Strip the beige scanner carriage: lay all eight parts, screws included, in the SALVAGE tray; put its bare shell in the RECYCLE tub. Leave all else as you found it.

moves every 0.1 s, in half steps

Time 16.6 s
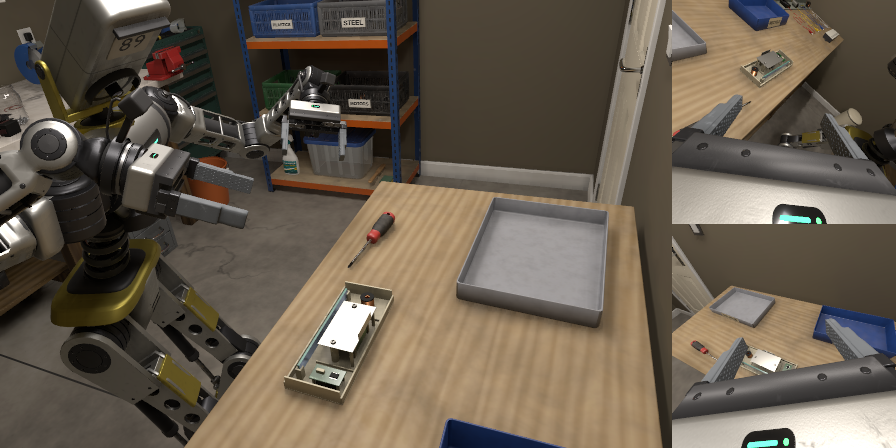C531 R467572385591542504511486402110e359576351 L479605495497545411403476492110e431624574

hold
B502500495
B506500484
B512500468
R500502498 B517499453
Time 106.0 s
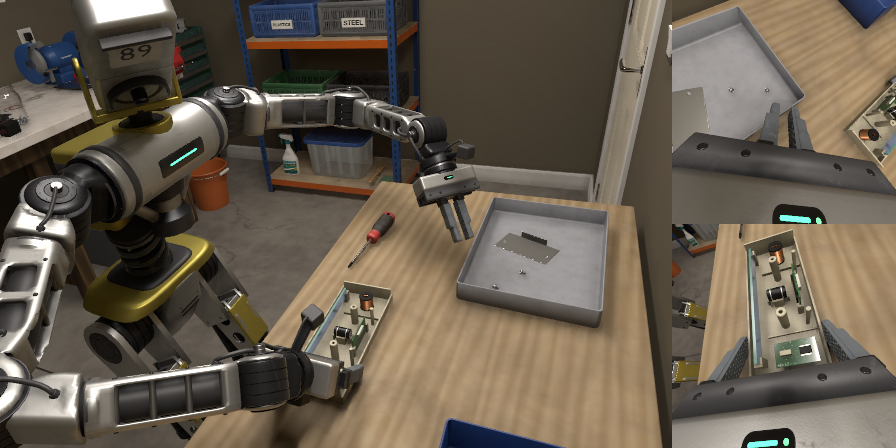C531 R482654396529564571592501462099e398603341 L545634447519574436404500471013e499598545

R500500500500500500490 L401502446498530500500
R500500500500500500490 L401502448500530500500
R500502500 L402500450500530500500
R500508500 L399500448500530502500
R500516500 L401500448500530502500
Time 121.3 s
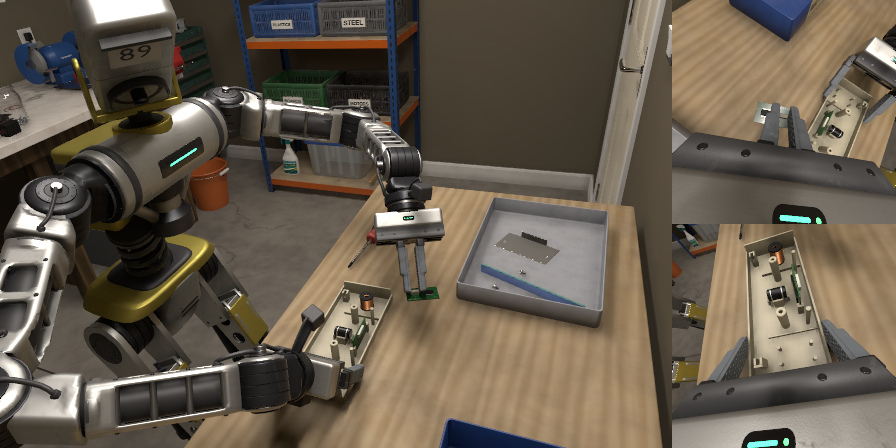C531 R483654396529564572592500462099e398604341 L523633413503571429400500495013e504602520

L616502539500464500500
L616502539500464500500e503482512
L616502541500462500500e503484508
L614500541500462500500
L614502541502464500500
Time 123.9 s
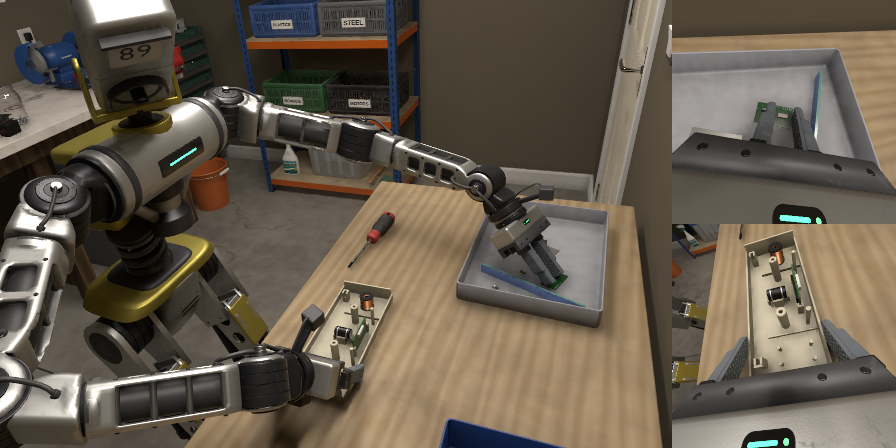C531 R483654396529564572592500462099e398604341 L588653437549571449428500430024e503604507

L502474500
L498446500
L486422495500506500500
L469420487500512502500
L442444477500522502500
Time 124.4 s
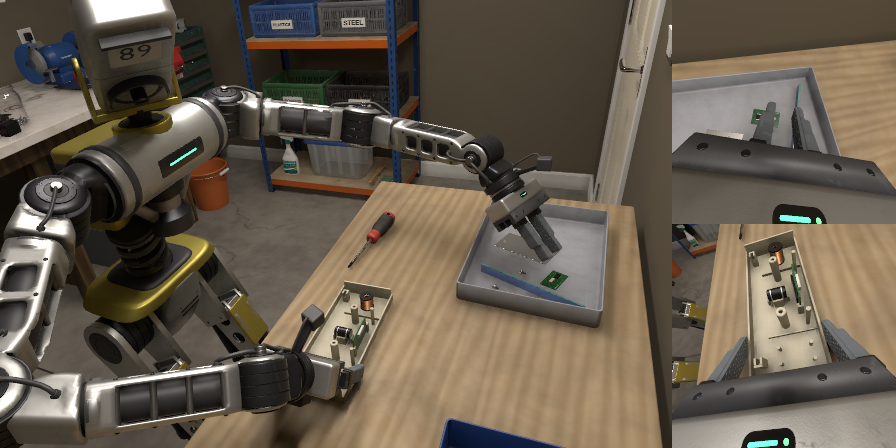C531 R483654396529564572592500462099e398604341 L583636435546571446424500435024e505598513

L415476471500532500494
L403496468500536500500
L403502466500538502500
L401504464500538502500
L401504466500538500500
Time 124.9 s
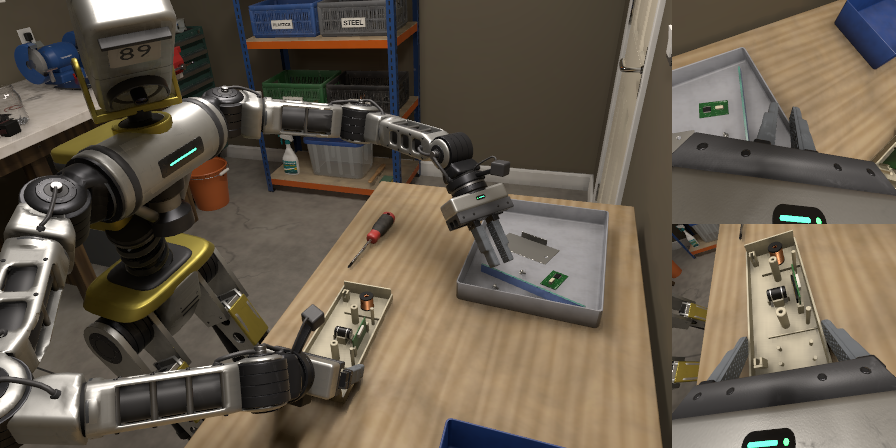C531 R483654396529564572592500462099e398604341 L557634426526571434407500463018e504600523

L399504466500536500500
L401504468500536502500
L401502468500538502500
L401502468500538502500
L401502468500538502500
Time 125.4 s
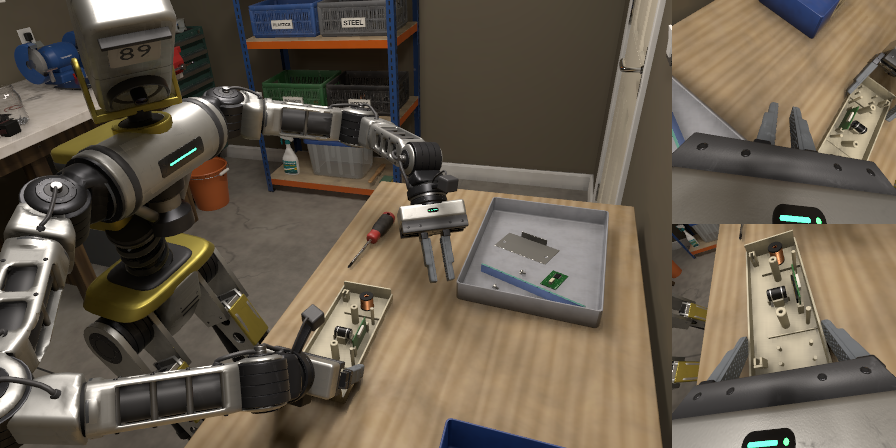C531 R483654396529564572592500462099e398604341 L530634418503571429400500497018e504603524

L401502468500536500500
L401502468500536500500
L401502470500536502500
L403504472500536502500
L408512474500534500500
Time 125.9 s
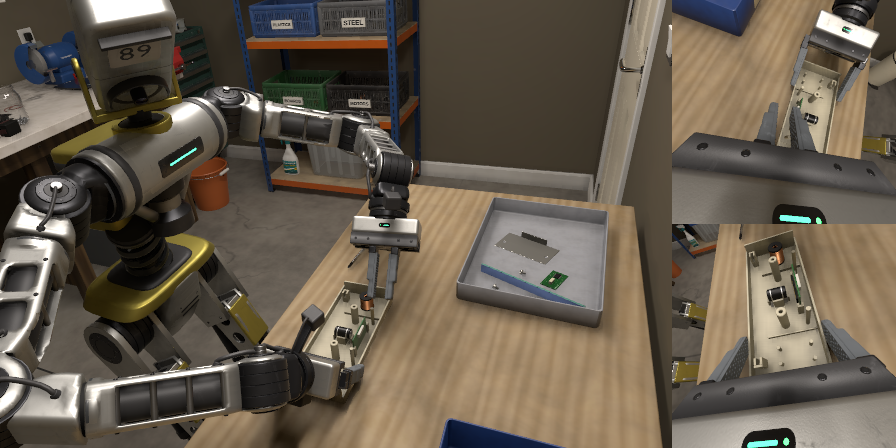C531 R483654396529564572592500462099e398604341 L503635410479571432404500530018e503605519

L436526481500524500500
L467536491500514502500
L488528495
hold
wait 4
L504500500
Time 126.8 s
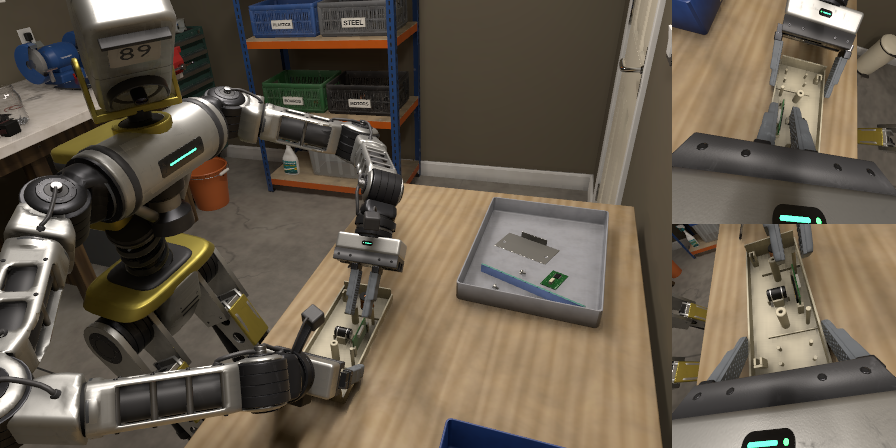C531 R483654396529564572592500462099e398604341 L496640408473570435408500538018e502609515

hold
hold
hold
L502518498
L502534498
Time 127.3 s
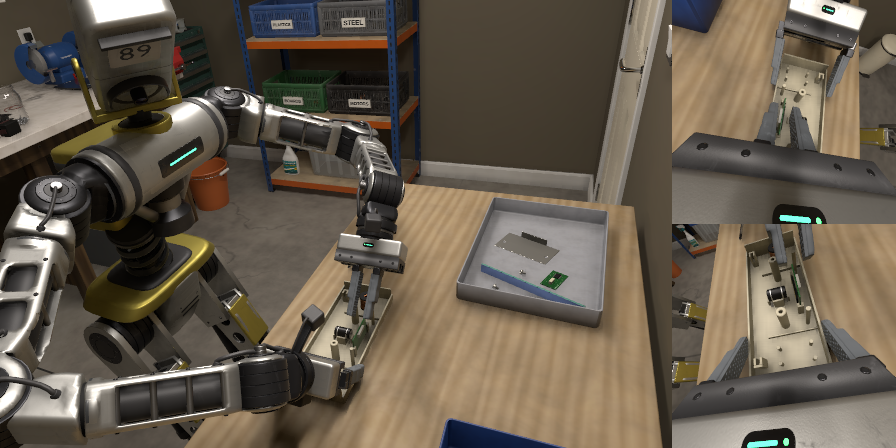C531 R483654396529564572592500462099e398604341 L496643408473571435408500538018e502609515

L500538498
L500530498
L500518498
L502510498
L502504500
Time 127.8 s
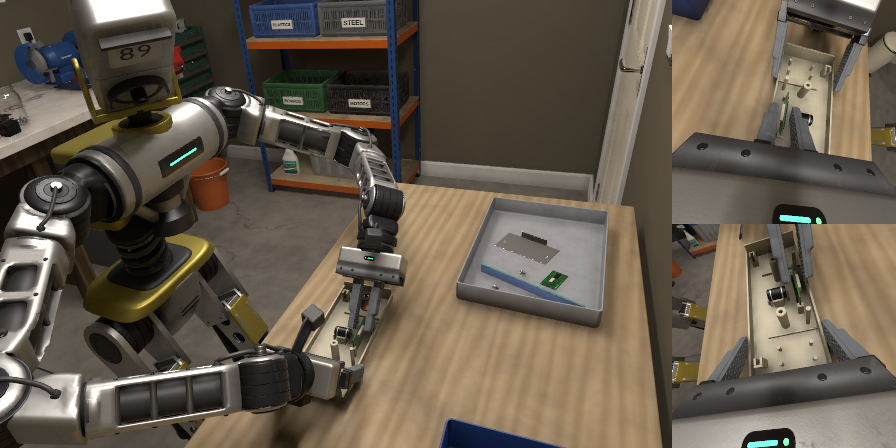C531 R483654396529563572592500462099e398604341 L496648408473570435408500538018e501612515

hold
L500500500500500500482
hold
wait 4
L502496498
L502488498
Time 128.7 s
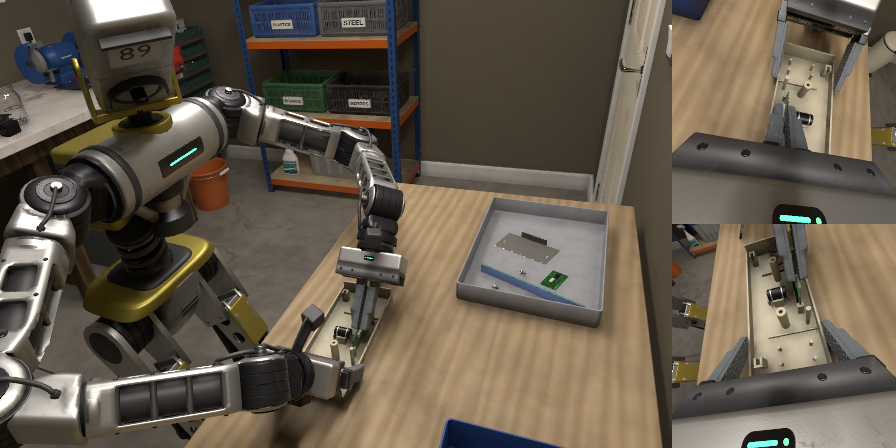C531 R483654396529563572592500462099e398604341 L496648408473571435408500538005e501612515

L500470498
L500454500
L502456500
L502460500
L502476500
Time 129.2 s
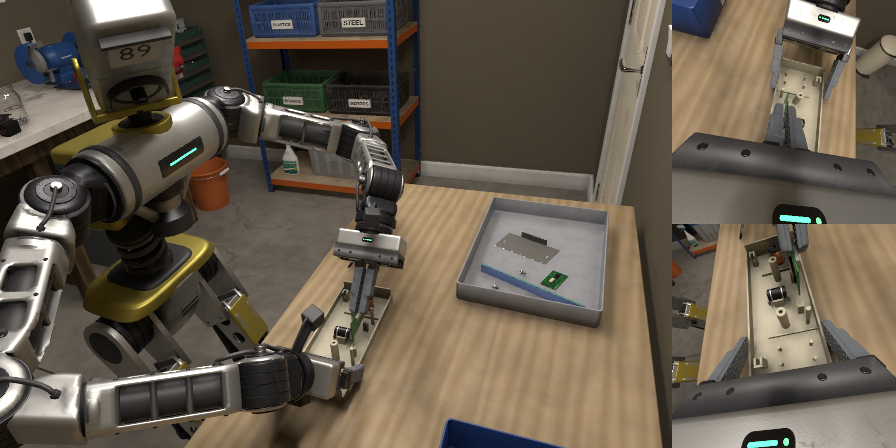C531 R483654396529563572592500462099e398604341 L496638408473570434408500538004e503608515

L502492500
hold
hold
L508476505500498500500e506480505
L521452514500492500500
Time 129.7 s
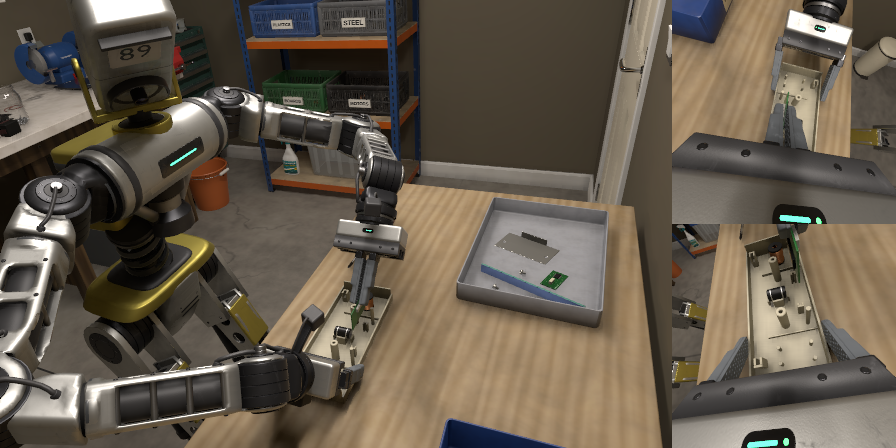C531 R483654396529563572592500462099e398604341 L497633409474570434407500537004e503606515

L547456538500480504500
L569478559499472506500
L582492569499466506500
L584498571499464506500
L584500571499464508500
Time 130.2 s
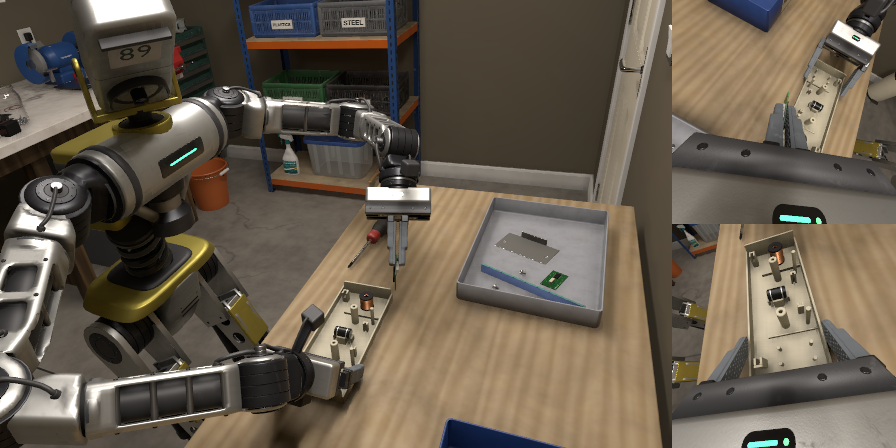C531 R483654396529563572592500462099e398604341 L516628426490569428401495509004e502602532

L584500571499464508500
L586500573499464506500
L586500573499464506500
L586500573499464506500
L584502573499466506500
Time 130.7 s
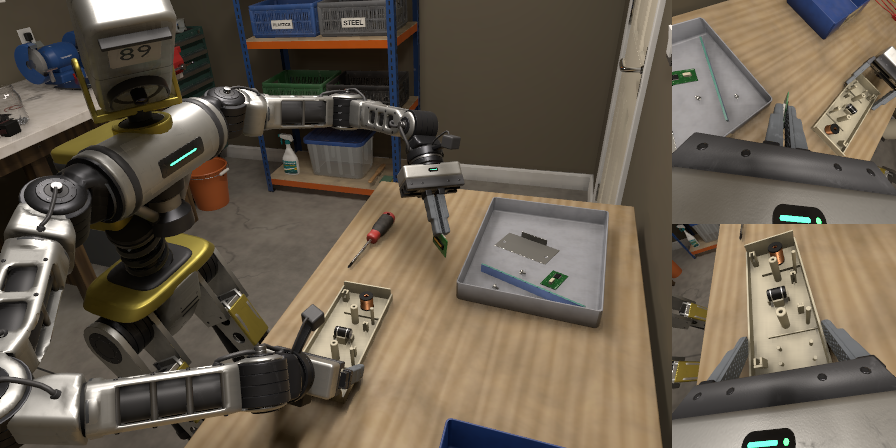C531 R483654396529563572592500462099e398604341 L539627446510567427404489476004e498600546

L584502575499464506500
L584500573499464506500
L584500573499464506500
L584500575500464506500
L584500575500464506500e495486512
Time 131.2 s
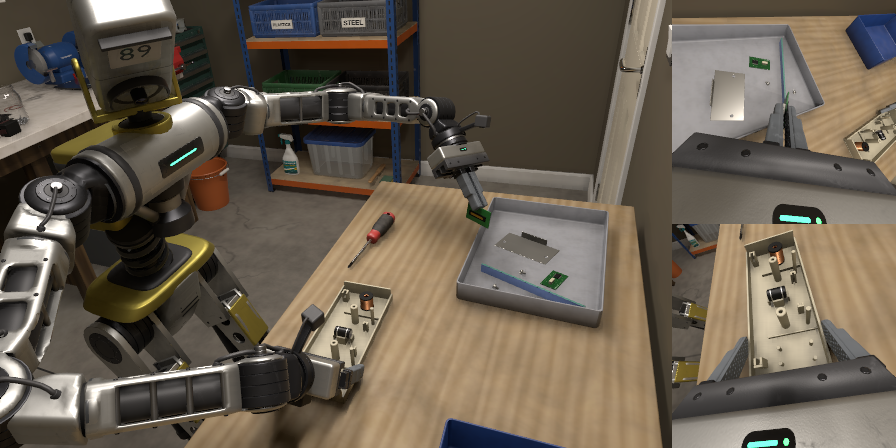C531 R483654396529563572592500462099e398604341 L561627466530568433417483446004e494598553

L584500575499464506500e497488508
L584502575499464506500e500490502
L582506575499464506500
L572528564498470504500
L556558550500476504500
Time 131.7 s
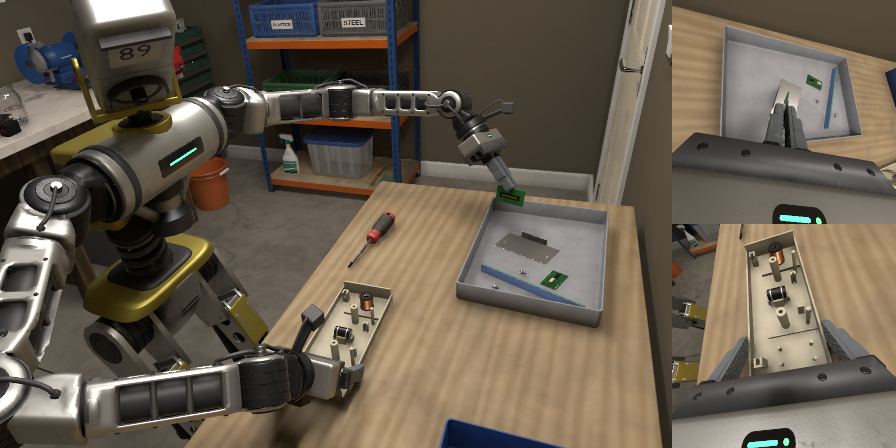C531 R483654396529563572592500462099e398604341 L582631486545568443438478425004e495597553

L530578528500486502500
L511580509
L502566500
L500544498
L500522498
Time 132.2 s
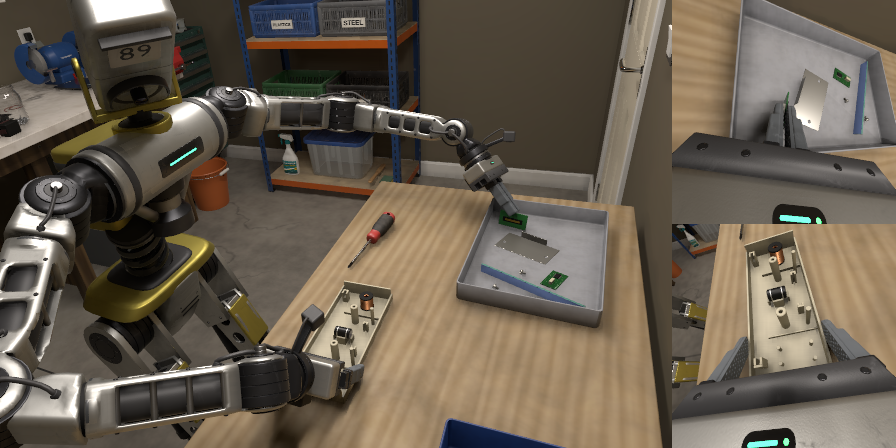C531 R483654396529563572592500462099e398604341 L584647488547569445442477422004e494603551

L500510498502500500521
hold
hold
hold
hold
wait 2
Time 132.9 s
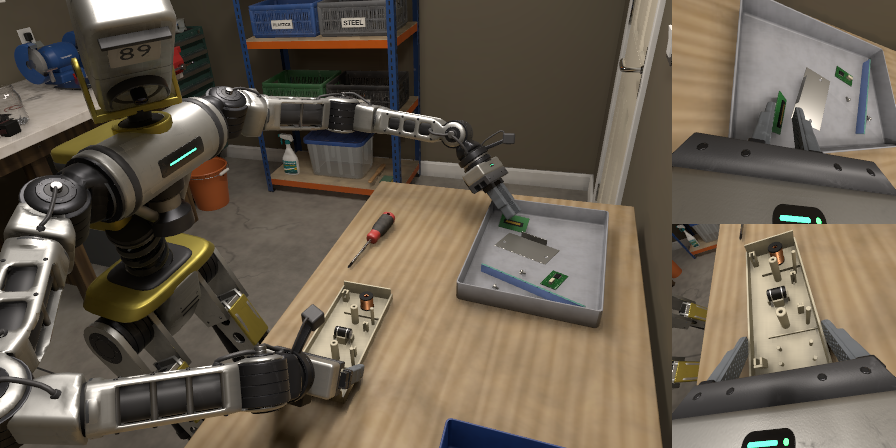C531 R483654396529563572592500462099e398604341 L584648488547569445442478422026e494603551

hold
L500502500
hold
hold
hold
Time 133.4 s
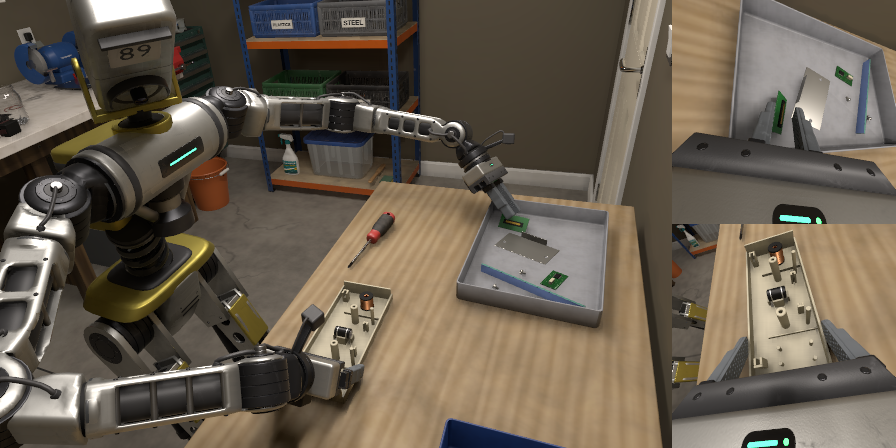C531 R483654396529563572592500462099e398604341 L584648488547569445442478422026e494603551

L500472498
L496442494500502500500
L476430476500510500500
L450442454502520498500
L429466438502530496500
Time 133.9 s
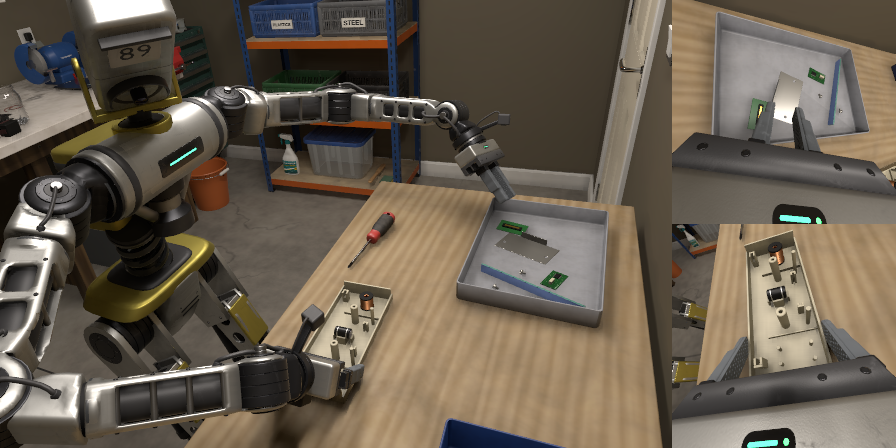C531 R483654396529563572592500462099e398604341 L576634482543568441434480428025e494599554

L418490429501534494515
L412502425503536494500
L411504423504536496500
L411504423504536496500
L411504423502536496500
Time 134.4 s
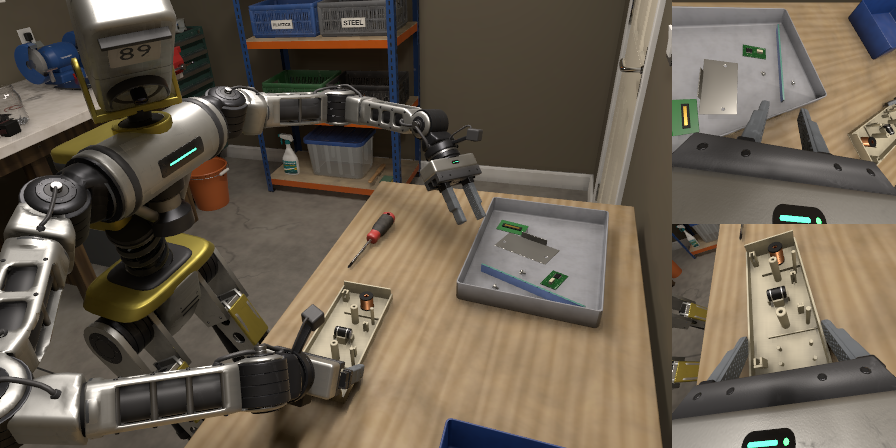C531 R483654396529563572592500462099e398604341 L553634461525569432413486453040e493600555

L412502425501536494500
L410502425501536494500e512502479
L410502427504536496500
L412502425504536496500
L412502427503536494500
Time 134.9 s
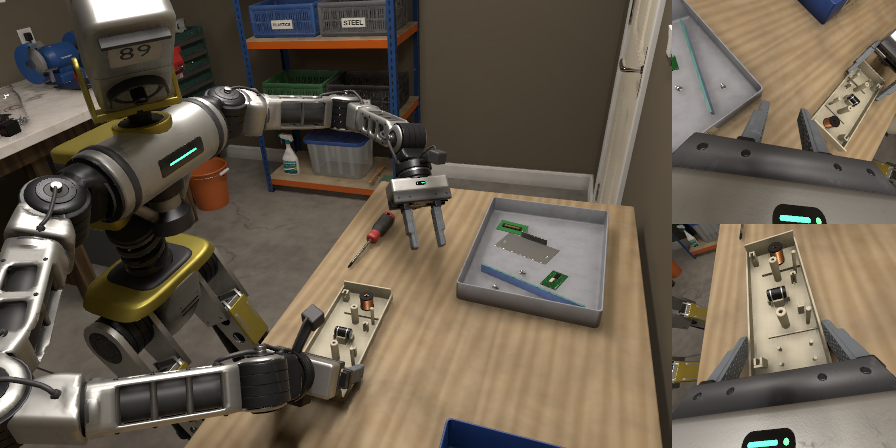C531 R483654396529563572592500462099e398604341 L528634442506570428402492484040e496601548

L412502427501536494500
L412502427502536496500
L412502427504536496500
L412502429503536494500
L412504429501534494500
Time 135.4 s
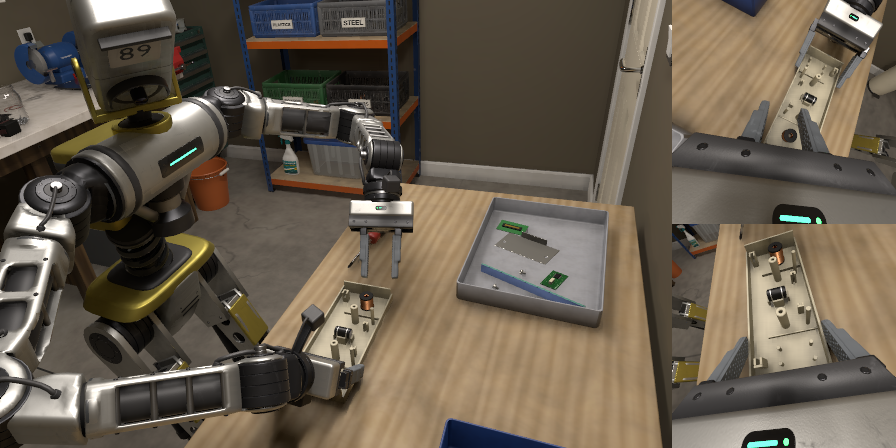C531 R483654396529563572592500462099e398604341 L504634422486571431402497518040e502604532

L412506431502534496500
L418510434504534496500
L442526453502524496500e503506444
L468538475500512498500
L491528491500504500500
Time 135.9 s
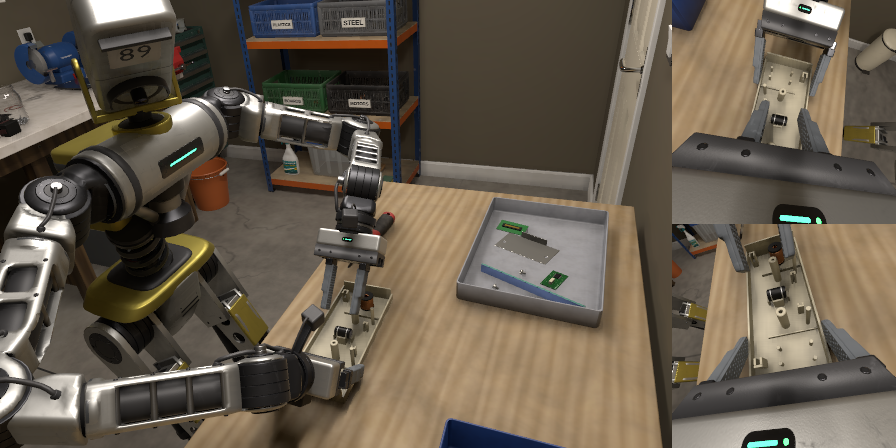C531 R483654396529563572592500462099e398604341 L488640410474573437408500538040e503606517

L500512496
hold
hold
L502526502
L502548502
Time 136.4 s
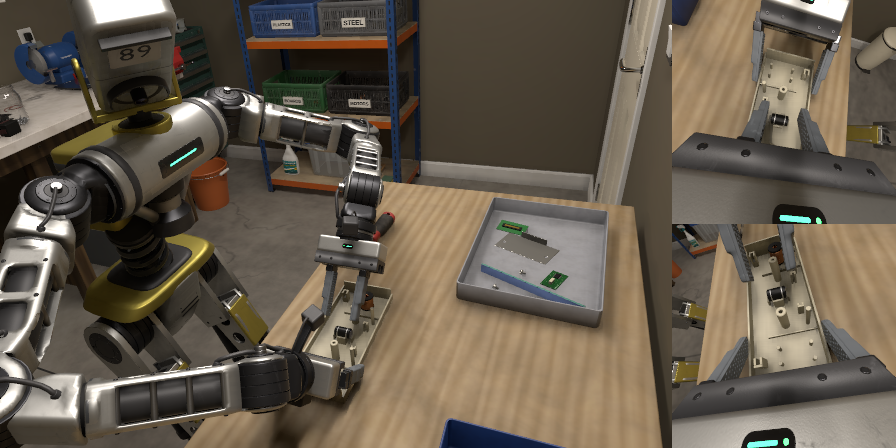C531 R483654396529563572592500462099e398604341 L488644410474573437408500538040e503608516

L502552500
L502538498
L500522500
L502510500
hold
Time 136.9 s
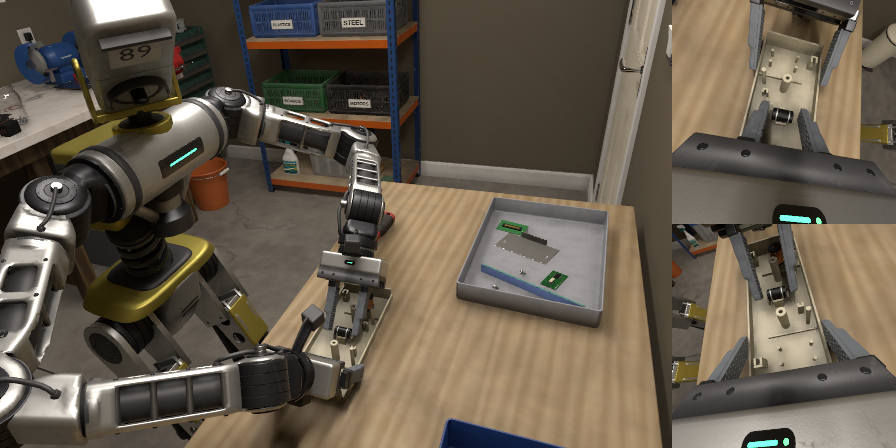C531 R483654396529563572592500462099e398604341 L488651410474573437408500538040e501612517

hold
L500502498500500500460
hold
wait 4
L500496500
L500488500
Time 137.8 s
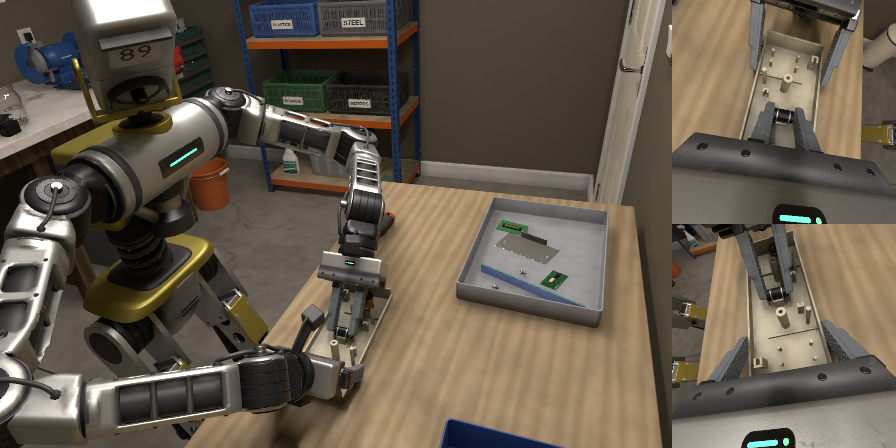C531 R483654396529563572592500462099e398604341 L488651410474573437407500538027e501612517

L500472500
L502462500
L502462498
L502466498
L502480498
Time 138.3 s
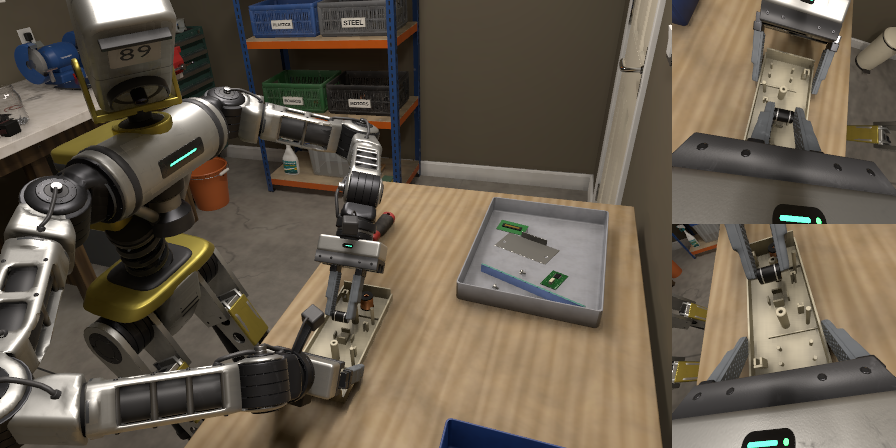C531 R483654396529563572592500462099e398604341 L488642410474573437408500538027e503608516

hold
hold
L510476505500498500500
L525452512500492500500
L555456530500480500500
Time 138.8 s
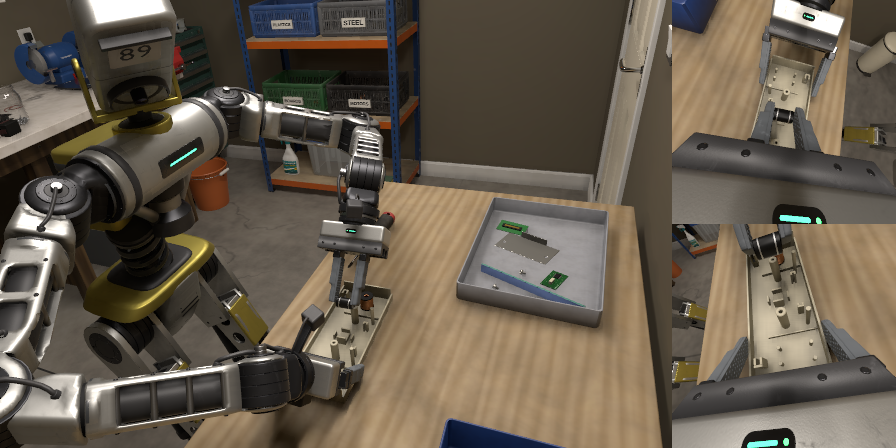C531 R483654396529563572592500462099e398604341 L492635412477573436406500534027e503605518

L582478545500470500500
L597492554500464500500
L599500554500464500500
L601502554500464500500
L601502556500464500500
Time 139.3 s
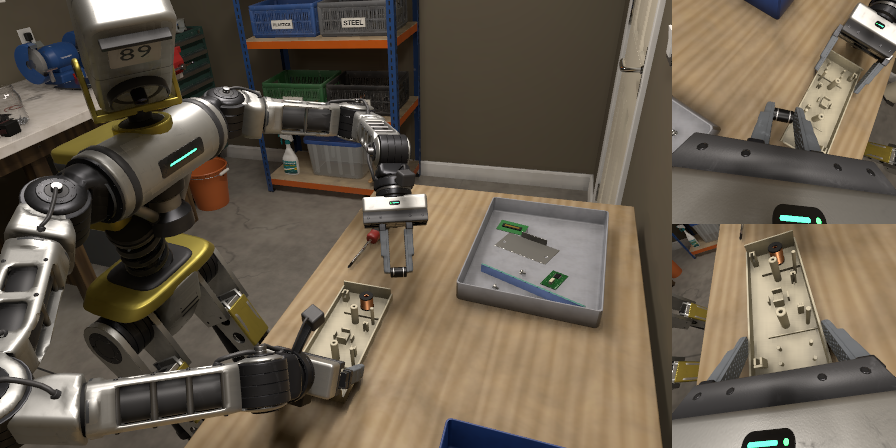C531 R483654396529563572592500462099e398604341 L517633427499573432400500502027e502602533

L601502556500464500500
L599502556500462500500
L599500556502462500500e493484531
L599500558502464500500
L599500558500464500500
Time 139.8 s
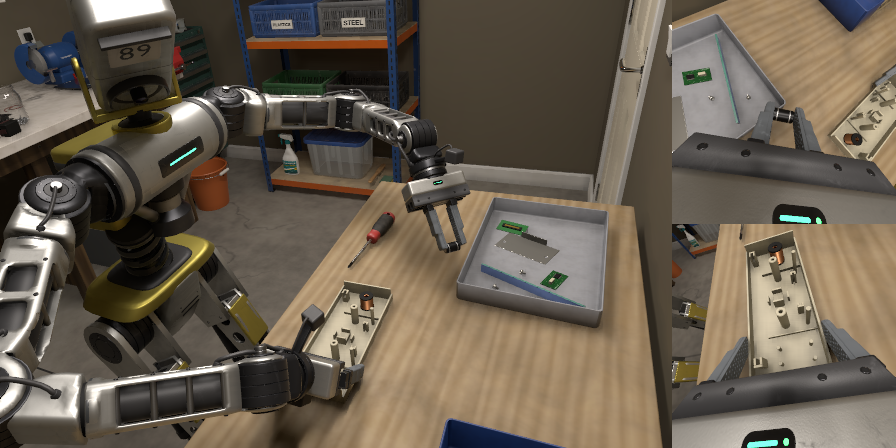C531 R483654396529563572592500462099e398604342 L544633443521573435405500468027e500599541

L599502558500464500500
L599502558500462500500
L599500558500462500500
L599500560500464500500
L599502560500464500500
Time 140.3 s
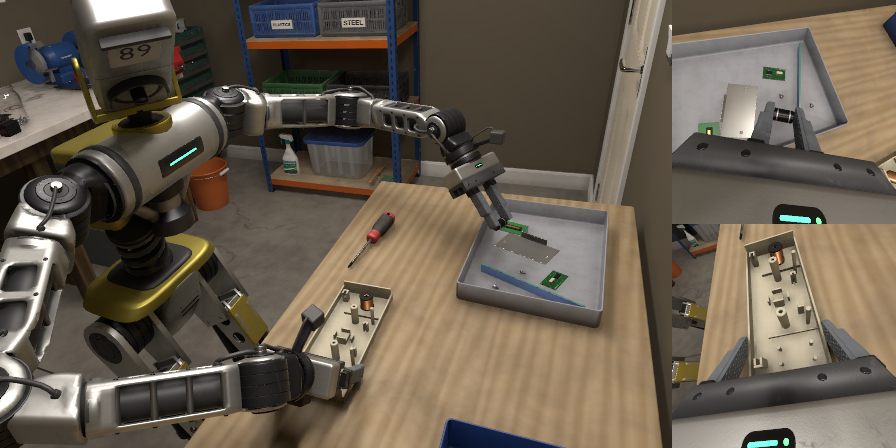C531 R483654396529563572592500462099e398604342 L570633459542573446421499438027e500598543

L597502560502462498500
L597500560502462498500
L597500560500464500500
L595504558500464500500
L587526553502468500500
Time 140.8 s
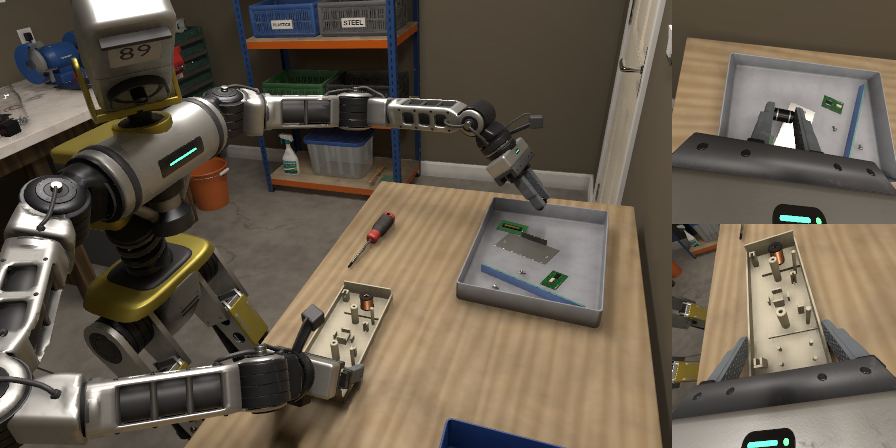C531 R483654396529563572592500462099e398604341 L596634475557573463446499416027e503597535

L572548544502472498500
L542570527500482498500
L515580509
L504566498
L502544498
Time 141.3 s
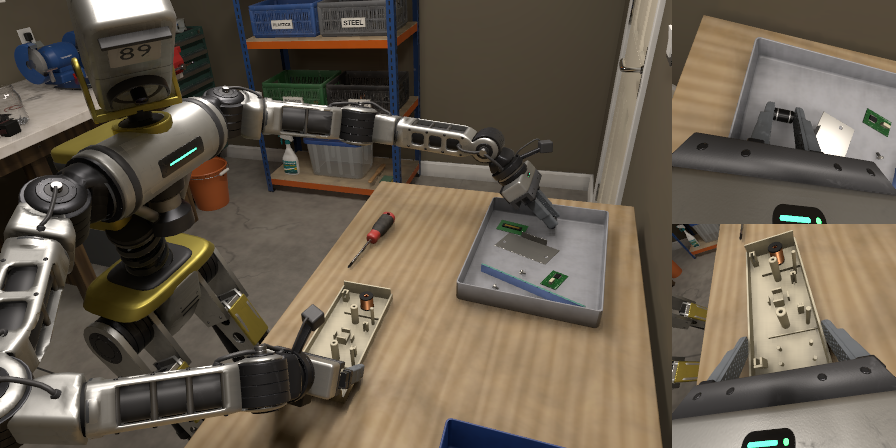C531 R483654396529563572592500462099e398604341 L603650480561573469455500411027e504602525

L500524496
L500512498500500500512
hold
hold
hold
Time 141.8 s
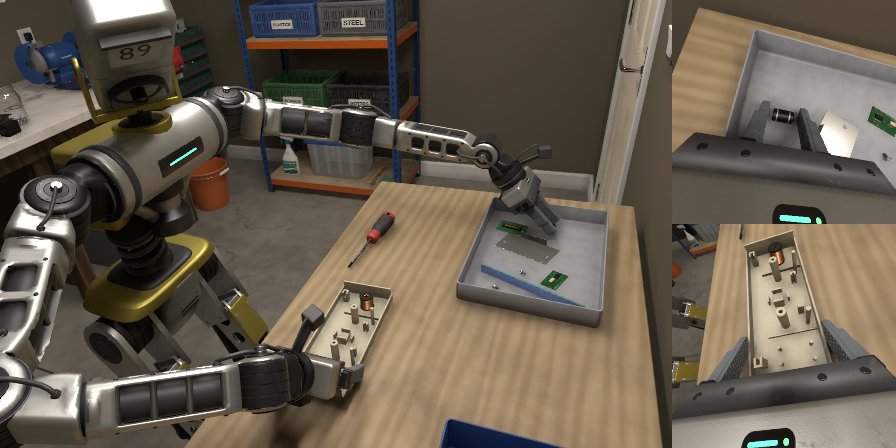C531 R483654396529563572592500462099e398604342 L603652480561573469455500411039e503603524

hold
hold
L502472500
L498442498502502500500
L485420491500508500500
L466422481500514502500
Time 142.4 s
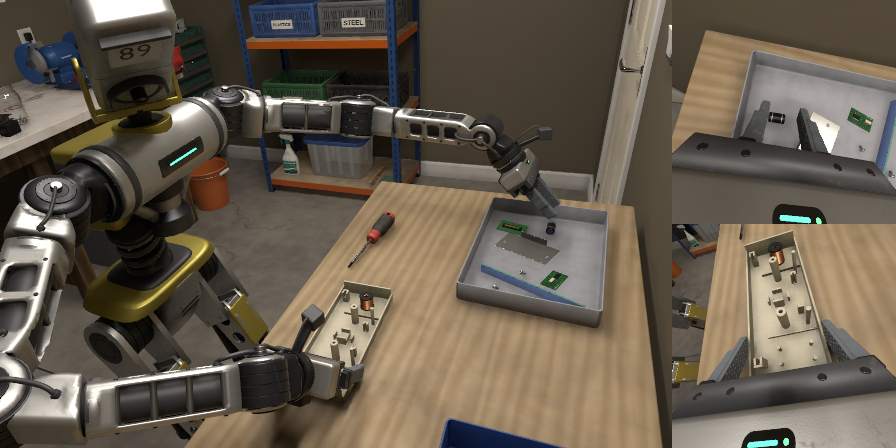C531 R483654396529563572592500462099e398604342 L601639479560573467452500412039e504599528

L443446469500524502500
L422478456500534500496
L414498453498538500500
L412504453498538500500
L410504451498538502500e483504538
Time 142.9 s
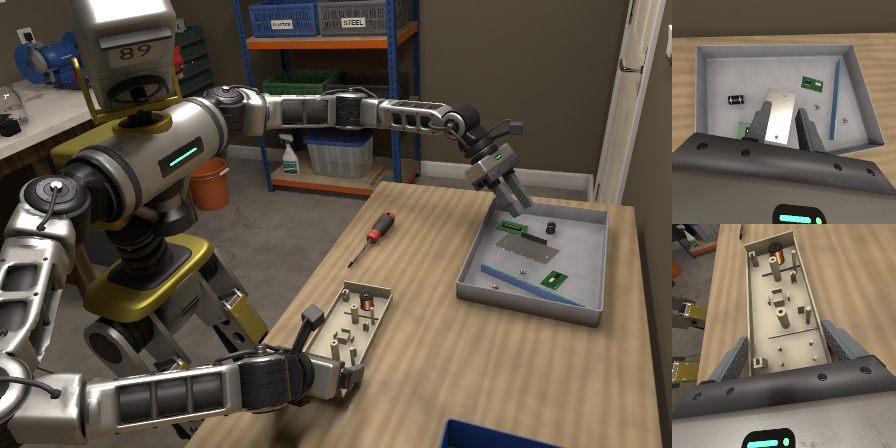C531 R483654396529563572592500462099e398604342 L580634468548572450428500431035e500599542

L410504451500538502500e488502527
L410502451500540500500e490500523
L410504453498540500500
L410502453498538502500
L410502455498538502500
